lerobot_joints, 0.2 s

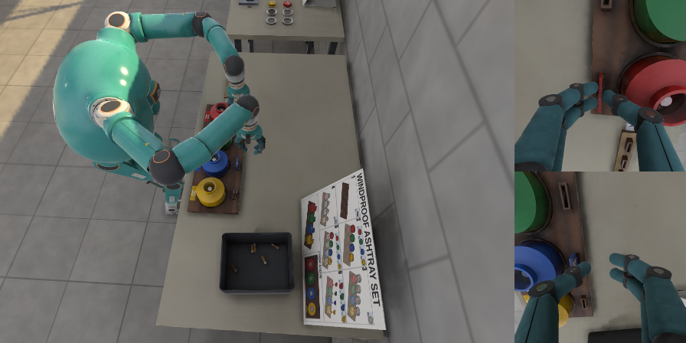R joints 115 87 -85 105 103 -85 57, 497 -320 112, 1 0 -100, 96 -26 1, 24, tips 0 -21 146, 12 20 147, -12 20 147. L joints 114 23 -70 78 -94 93 -115, 500 -91 72, 5 -1 -100, -97 24 -5, 5, tips 0 11 145, 12 -11 147, -12 -11 146. Torso joints 401. Base. Camera 420 -887 992, 8 47 -88, 98 -20 -1
{"right_j1.pos": 114.6, "right_j2.pos": 87.3, "right_j3.pos": -85.3, "right_j4.pos": 104.5, "right_j5.pos": 103.4, "right_j6.pos": -84.6, "right_j7.pos": 56.8, "right_grip.pos": 19, "right_thumb_x.pos": 0.0, "right_thumb_y.pos": -21.1, "right_thumb_z.pos": 145.6, "right_index_x.pos": 11.5, "right_index_y.pos": 20.1, "right_index_z.pos": 146.5, "right_middle_x.pos": -11.5, "right_middle_y.pos": 20.2, "right_middle_z.pos": 146.6, "left_j1.pos": 113.6, "left_j2.pos": 22.9, "left_j3.pos": -70.3, "left_j4.pos": 78.0, "left_j5.pos": -93.9, "left_j6.pos": 92.7, "left_j7.pos": -115.0, "left_grip.pos": 4, "left_thumb_x.pos": 0.0, "left_thumb_y.pos": 11.0, "left_thumb_z.pos": 145.2, "left_index_x.pos": 11.5, "left_index_y.pos": -10.7, "left_index_z.pos": 146.6, "left_middle_x.pos": -11.5, "left_middle_y.pos": -10.7, "left_middle_z.pos": 146.4, "t1.pos": 400.8, "forward.pos": 0.0, "left.pos": 0.0, "turn_left.pos": 0.0}

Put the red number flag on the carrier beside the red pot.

{"right_j1.pos": 114.9, "right_j2.pos": 85.5, "right_j3.pos": -84.9, "right_j4.pos": 105.1, "right_j5.pos": 103.3, "right_j6.pos": -84.7, "right_j7.pos": 59.3, "right_grip.pos": 19, "right_thumb_x.pos": 0.0, "right_thumb_y.pos": -20.8, "right_thumb_z.pos": 145.6, "right_index_x.pos": 11.5, "right_index_y.pos": 20.2, "right_index_z.pos": 146.4, "right_middle_x.pos": -11.5, "right_middle_y.pos": 20.3, "right_middle_z.pos": 146.6, "left_j1.pos": 115.3, "left_j2.pos": 26.1, "left_j3.pos": -68.4, "left_j4.pos": 81.3, "left_j5.pos": -91.4, "left_j6.pos": 95.3, "left_j7.pos": -114.2, "left_grip.pos": 13, "left_thumb_x.pos": 0.0, "left_thumb_y.pos": 17.5, "left_thumb_z.pos": 145.2, "left_index_x.pos": 11.5, "left_index_y.pos": -16.7, "left_index_z.pos": 146.6, "left_middle_x.pos": -11.5, "left_middle_y.pos": -16.5, "left_middle_z.pos": 146.5, "t1.pos": 400.9, "forward.pos": 0.1, "left.pos": 0.0, "turn_left.pos": 0.0}
